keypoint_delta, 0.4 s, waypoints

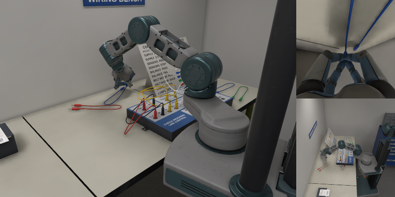R -119 439 1224, 18 71 68, -56 -50 66, 4, tips 0 -14 156, 13 0 155, 0 9 153, -10 0 153. Base. Camera 1317, 0 41 91, 100 0 0

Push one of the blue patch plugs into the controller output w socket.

R502449473482507496490510491t500510494i483500489m500487492r513500492 B500500500
